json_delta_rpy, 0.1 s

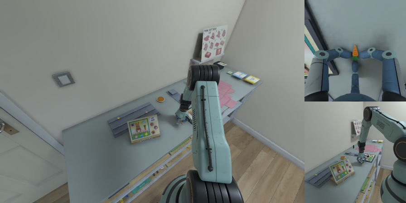R 386 -351 -1, -1 0 -100, 61 79 0, 24, tips 0 -20 132, 17 10 132, -17 10 132. Base. Camera 38 164 769, 60 -41 -68, -56 -83 0

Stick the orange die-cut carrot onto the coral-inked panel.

{"arm": {"position": {"x": 0.2, "y": -0.1, "z": 1.1}, "index": {"index_x": 0.0, "index_y": -1.0, "index_z": 0.8}}}
